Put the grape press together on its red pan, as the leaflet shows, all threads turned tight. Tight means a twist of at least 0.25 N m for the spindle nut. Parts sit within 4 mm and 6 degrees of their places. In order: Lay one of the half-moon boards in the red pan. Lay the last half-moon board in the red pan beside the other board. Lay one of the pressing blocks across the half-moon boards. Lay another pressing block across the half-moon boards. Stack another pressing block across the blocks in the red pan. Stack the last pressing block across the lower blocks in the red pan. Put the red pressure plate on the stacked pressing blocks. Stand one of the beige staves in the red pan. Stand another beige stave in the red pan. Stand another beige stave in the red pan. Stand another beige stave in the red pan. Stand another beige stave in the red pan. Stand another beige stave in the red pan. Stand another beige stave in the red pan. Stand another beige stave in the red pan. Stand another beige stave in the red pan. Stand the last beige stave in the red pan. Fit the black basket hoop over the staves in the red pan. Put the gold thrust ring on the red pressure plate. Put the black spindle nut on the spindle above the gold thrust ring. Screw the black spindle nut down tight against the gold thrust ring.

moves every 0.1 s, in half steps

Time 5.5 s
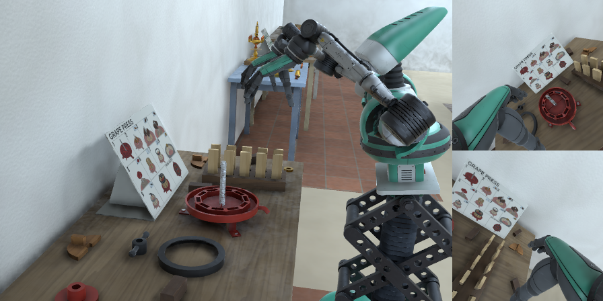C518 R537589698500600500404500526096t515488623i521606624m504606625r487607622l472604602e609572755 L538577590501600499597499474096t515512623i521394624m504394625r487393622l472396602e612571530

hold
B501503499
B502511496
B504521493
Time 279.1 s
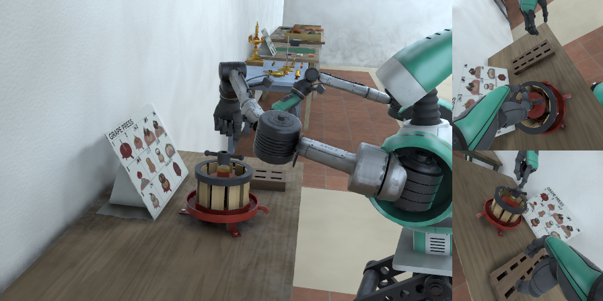C518 R558623669501600500407501464054t515512625i523581626m507582626r490540566l479539559e658592659 L514613595503595468508468406000t533421595i529391621m506460564r490463559l478463554e535580510

L499552498
L504534492
L507514485
L509502478
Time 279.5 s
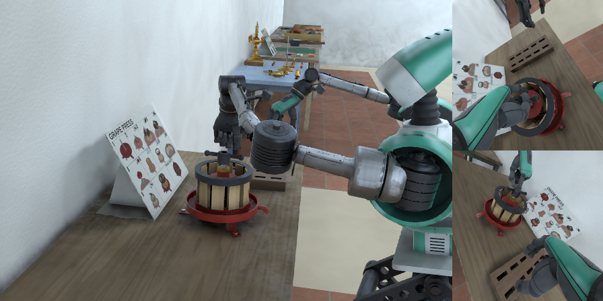C518 R558623669501600500407501464054t515512625i523581626m507582626r490540566l479539559e658592659 L514620594503595468508468406000t533422595i529391621m506460564r490463559l478462554e533584507

L508500469
L501498461
L490498455
L474500452e493498458
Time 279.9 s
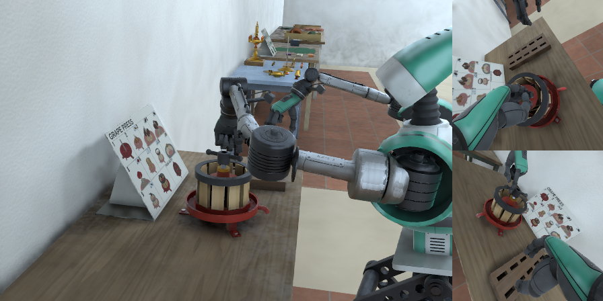C518 R558623669501600500407501464054t515512625i523581626m507582626r490540566l479539559e658592659 L515620586502595468508468406000t533422595i529389620m506460564r490463559l478462554e531585499

L458500455i500502501
L446500468
L438502488i499502501
L439500514
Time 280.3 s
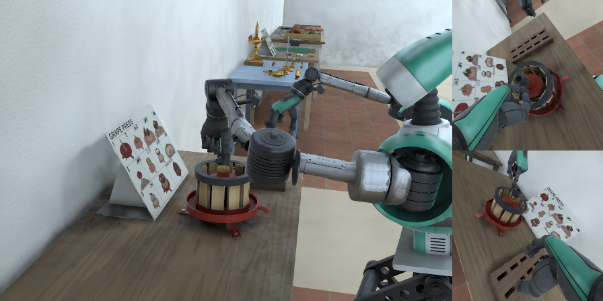C518 R558623668501600500407501464054t515512625i523581626m507582626r490540566l479539559e658592659 L504621580503595468508468406000t533422595i530390621m506460564r490463559l478462554e531585496

L448500534i498501501
L465500549
L481500558
L503500563
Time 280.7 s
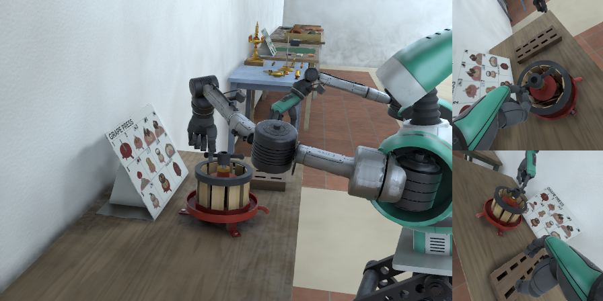C518 R558623669501600500407501464054t515512625i523581626m507582626r490540566l479539559e658592659 L496621589504595468508467406000t533422595i528393623m506460564r490463559l478462554e535584511

L524502560
L542500546
L554500532
L561500510i501498499e488498466
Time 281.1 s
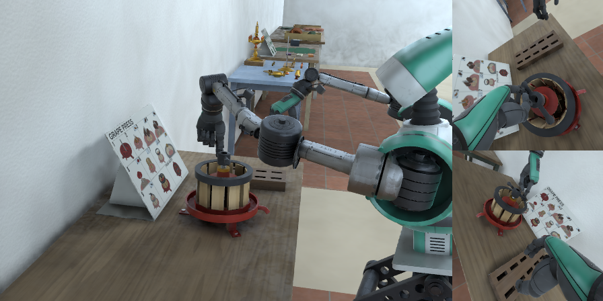C518 R558623669501600500407501464054t515512625i523581626m507582626r490540566l479539559e658592659 L503621599503595468508468406000t533422595i527393623m506460564r490463559l478462554e538584518

L562500488i502498499
L554500466i502498499
L542500451i502498499
L519498442i502499499
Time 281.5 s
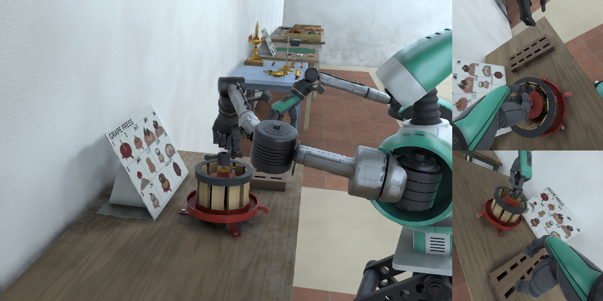C518 R558623669501600500407501464054t515512625i523581626m507582626r490540566l479539559e658592659 L514621593502595468509468406000t533422595i528388621m506460564r490463559l478462554e533584506

L499498439
L477500442i501502501
L461500450
L446500468i499503501
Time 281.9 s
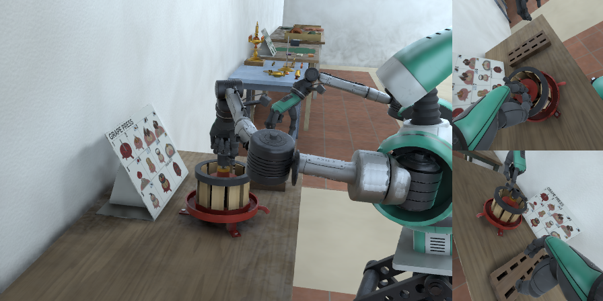C518 R558623669501600500407501464054t515512625i523581626m507582626r490540566l479539559e658592659 L511621582502595468508468406000t533422595i531387620m506460564r490463559l478462554e530586495

L438500486i498504501
L440502511i498504501e507490536
L447502530i498502501
L463500550i498502501
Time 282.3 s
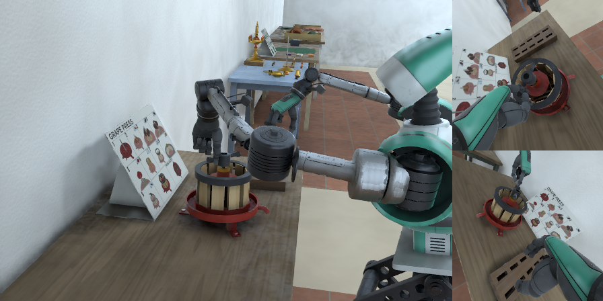C518 R558623668501600500407501464054t515512625i523581626m507582626r490540566l479539559e658592659 L498622583503595468508468406000t533422595i530393622m506460564r490463559l478462554e532585502

L479500559i498500500
L502500563i498498500
L522502560
L540502547i500496499
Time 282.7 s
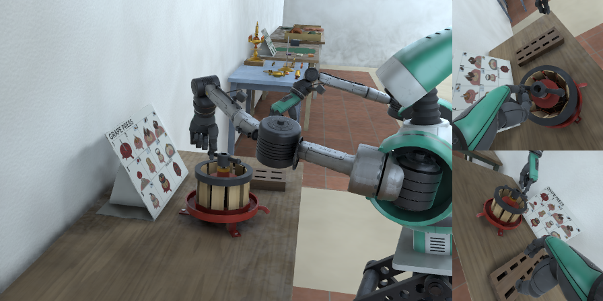C518 R558623669501600500407501464054t515512625i523581626m507582626r490540566l479539559e658592659 L498622595503595468508467406000t533422595i527393623m506460564r490463559l478462554e537584518

L554500532i501497499
L562500512
L562500490i502497498e479500454
L554500468i503498499
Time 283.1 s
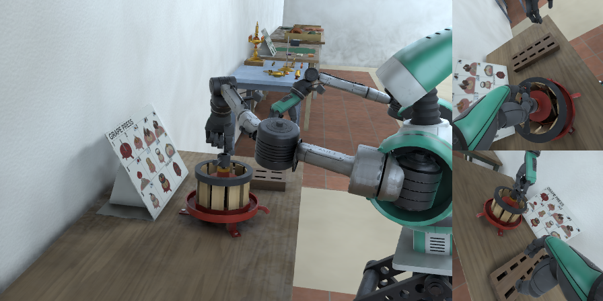C518 R558623669501600500407501464054t515512625i523581626m507582626r490540566l479539559e658592659 L510622598502595468508468406000t533422595i527390621m506460564r490463559l478462554e535584513

L542498453i503499499
L521498441
L500500436
L478500440
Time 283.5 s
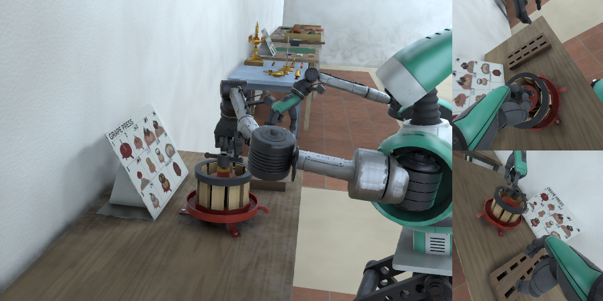C518 R558623669501600500407501464054t515512625i523581626m507582626r490540566l479539559e658592659 L515622587502595468508468406000t533422595i530387620m506460564r490463559l478462554e531586499

L461500450
L446500468i499502501
L438500488
L440500511i498503501e507490536
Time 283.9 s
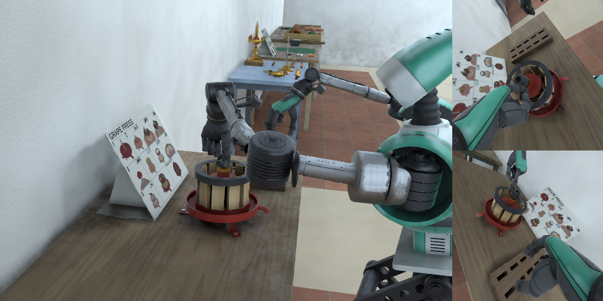C518 R558623668501600500407501464054t515512625i523581626m507582626r490540566l479539559e658592659 L505622580503595468508468406000t533422595i531389620m506460564r490463559l478462554e531587496

L446502528i498503502
L461500546i498502501
L479502559i498500501
L500500564
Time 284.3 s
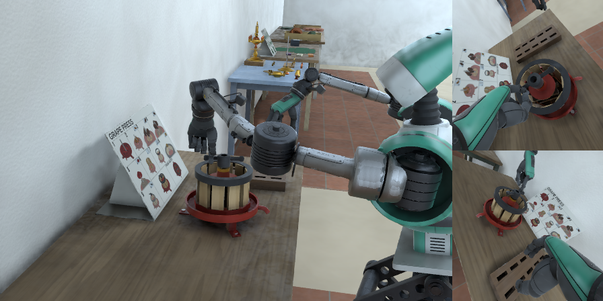C518 R558623668501600500407501464054t515512625i523581626m507582626r490540566l479539559e658592659 L496623587504595468508468406000t533422595i529393622m506460564r490463559l478462554e534585510

L520500561i499498499
L539500548i499499499
L553500534i500499499
L562500512i501497499
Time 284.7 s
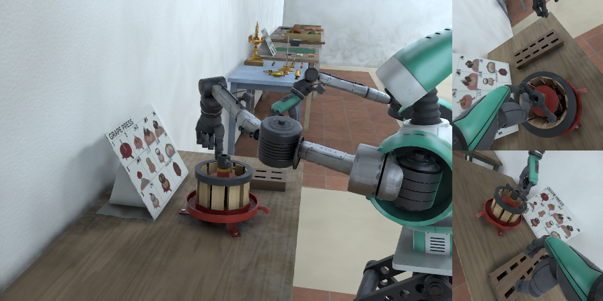C518 R558623669501600500407501464054t515512625i523581626m507582626r490540566l479539559e658592659 L503623599503595468508468406000t533422595i526393622m506460564r490463559l478462554e538584518

L563500492i502496499e480500452
L554500468i503497499
L542500453
L524500442i502499499
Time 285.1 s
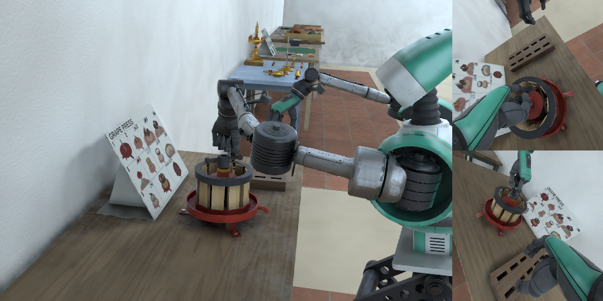C518 R558623669501600500407501464054t515512625i523581626m507582626r490540566l479539559e658592659 L513623595502595468509468406000t533422595i528388621m506460564r490463559l478462554e533585506

L503498437i501501500
L481498441
L463500450i500503501
L447500466i500503501
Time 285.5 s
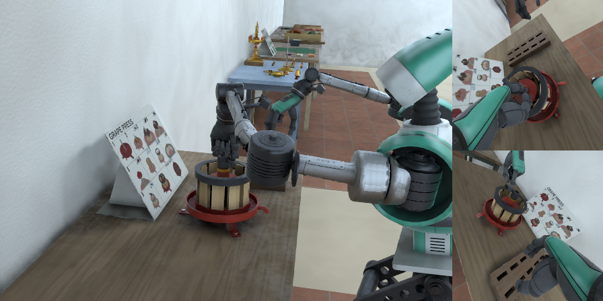C518 R558623669501600500407501464054t515512625i523581626m507582626r490540566l479539559e658592659 L511623582502595468508468406000t533422595i530387620m506460564r490463559l478462554e530587495

L437502484i499504501
L439502509i498503501
L444502529i498503501e512490555
L459500547i498501501e518486568
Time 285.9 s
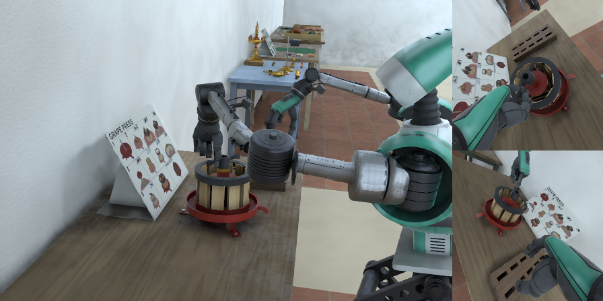C518 R558623668501600500407501464054t515512625i523581626m507582626r490540566l479539559e658592659 L499624583504595468508468406000t533422595i530392621m506460564r490463559l478462554e531586501

L475500554
L490500538
Li499498500
hold
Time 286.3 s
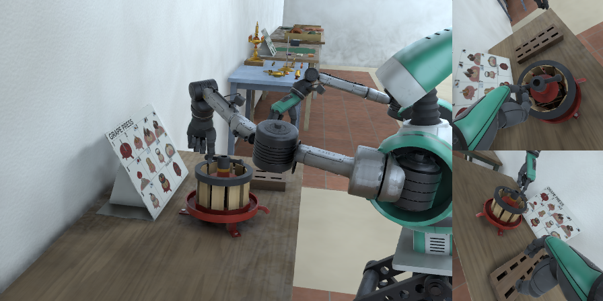C518 R558624669501600500407501464054t515512625i523581626m507582626r490540566l479539559e658592659 L495624590503595468508467406000t533422595i528393622m506460564r490463559l478462554e535585512

Li500497499
hold
Li501499499
L499500503
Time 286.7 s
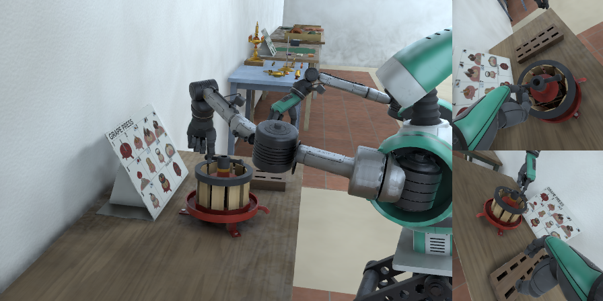C518 R558623669501600500407501464054t515512625i523581626m507582626r490540566l479539559e658592659 L495624590503595468508468406000t533422595i528391622m506460564r490463559l478462554e535585511

hold
hold
hold
L507500519
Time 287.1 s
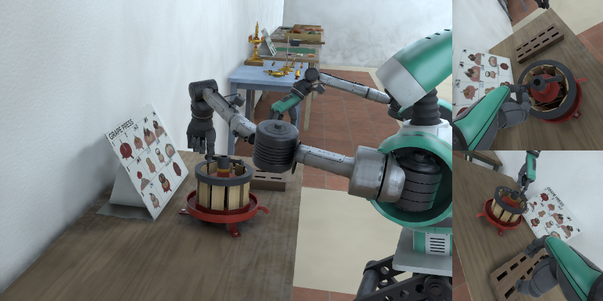C518 R558623669501600500407501464054t515512625i523581626m507582626r490540566l479539559e658592659 L495624590503595468508468406000t533422595i529391622m506460564r490463559l478462554e535585512

L513500536i501498499
L518500538
L517500528i501497499
L511500513
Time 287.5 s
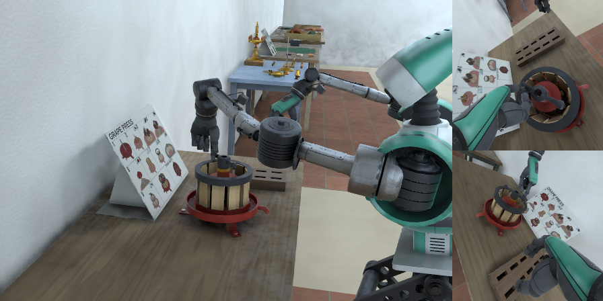C518 R558623669501600500407501464054t515512625i523581626m507582626r490540566l479539559e658592659 L498624597503595468508468406000t533422595i529390621m506460564r490463559l478462554e538585519

hold
hold
hold
Li500501501
L503500503
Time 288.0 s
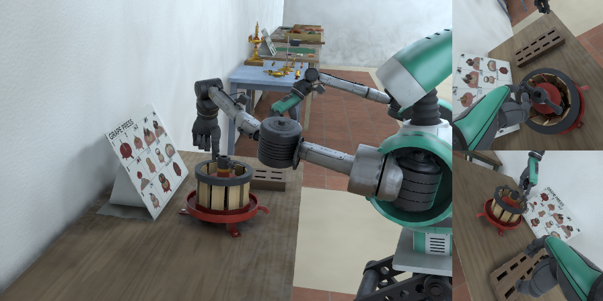C518 R558623669501600500407501464054t515512625i523581626m507582626r490540566l479539559e658592659 L498624597503595468508468406000t533422595i529389621m506460564r490463559l478462554e538585519

L506500506i500502501
L511500507i500500499
L511498507i500499499
L511498507i500500499
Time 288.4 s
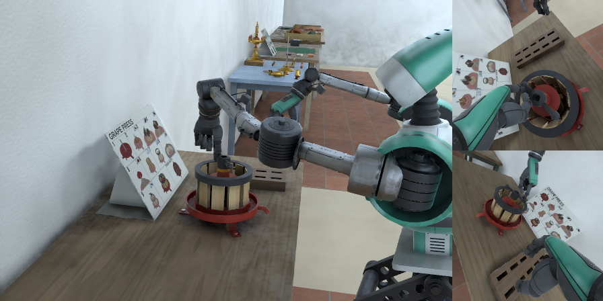C518 R558623669501600500407501464054t515512625i523581626m507582626r490540566l479539559e658592659 L500624598503595468508468406000t533422595i528390621m506460564r490463559l478462554e538585519

L513498506i501500500
L512500504
L511500502i501500500
L511500502i501499500
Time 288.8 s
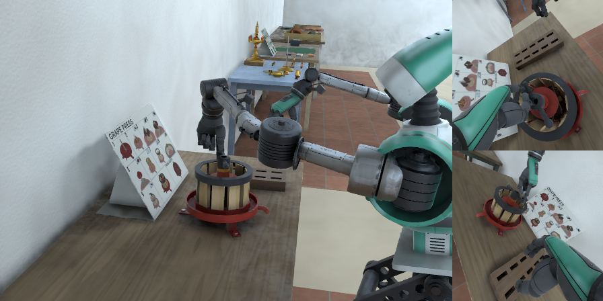C518 R558623669501600500407501464054t515512625i523581626m507582626r490540566l479539559e658592659 L502624599503595468508468406000t533422595i528391621m506460564r490463559l478462554e538585519

L513500502
L513498502
L513498502
L513500500
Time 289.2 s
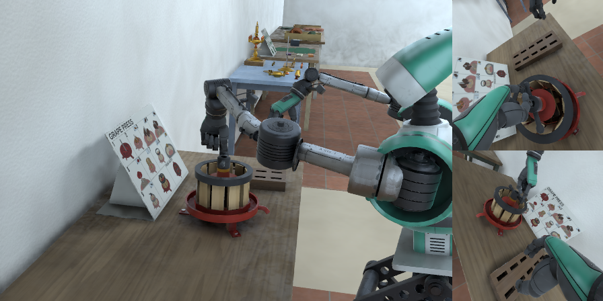C518 R558623669501600500407501464054t515512625i523581626m507582626r490540566l479539559e658592659 L505624600503595468509468406000t533422595i528390622m506460564r490463559l478462554e537585518

L513500500
L515498499i502500500
L515498499i503500500
L516500498
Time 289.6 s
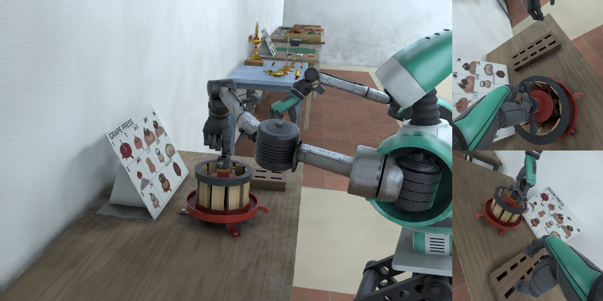C518 R558623669501600500407501464054t515512625i523581626m507582626r490540566l479539559e658592659 L507624600503595468509468406000t533422595i527389621m506460564r490463559l478462554e536585516

L516500496i504501500
L518498496i505501500
L519498495
L519498495i506503501e497494491
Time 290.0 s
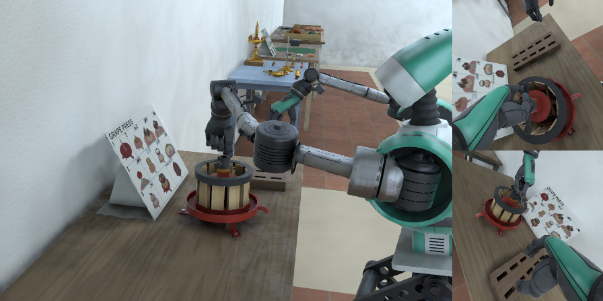C518 R558624669501600500407501464054t515512625i523581626m507582626r490540566l479539559e658592659 L508624599503595468510468406000t533422595i525387620m506460564r490463559l478462554e535586514

L519498495i506504501
L521498494i506506502
L523498492i507507502
L524498489i509507503
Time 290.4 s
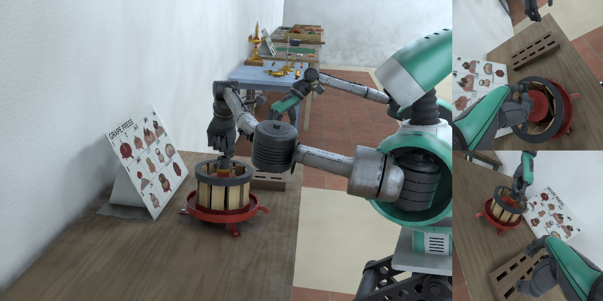C518 R558624669501600500407501464054t515512625i523581626m507582626r490540566l479539559e658592659 L510625598503595468511468406000t533422595i523384619m506460564r490463559l478462554e535585511

L504496499500500500500i511509503
hold
Li509512505
Li510509503
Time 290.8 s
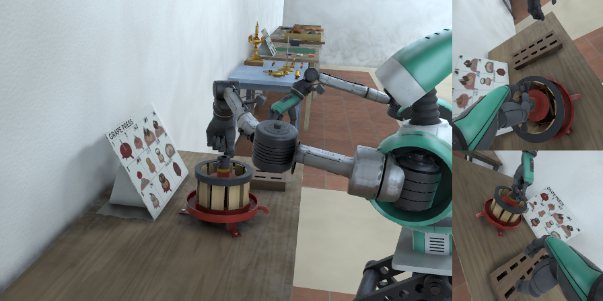C518 R558624669501600500407501464054t515512625i523581626m507582626r490540566l479539559e658592659 L509625598503595468514468406000t533422595i527386619m506460564r490463559l478462554e535585512

Li510511503
Li509512504
Li508513504
L506496500502510499500i507513504
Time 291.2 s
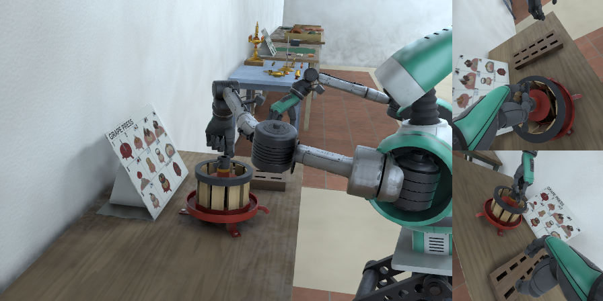C518 R558624669501600500407501464054t515512625i523581626m507582626r490540566l479539559e658592659 L509624598503595468514468406000t533422595i530387620m506460564r490463559l478462554e535585512

L496494506501516497500
L488492507501518497500i506513504
L484490502i504511503
L486478497
